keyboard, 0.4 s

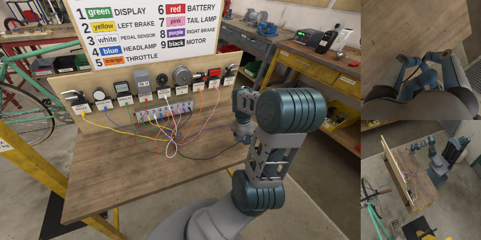R 322 611 490, 28 96 2, 47 -12 -87, 2, tips 0 -10 157, 28 0 159, 0 11 156, 23 0 98. Base. Head -27 43. Camera 671, 0 69 73, 100 0 0

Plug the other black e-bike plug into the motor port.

> a3 r7 x2 index -1 0 0
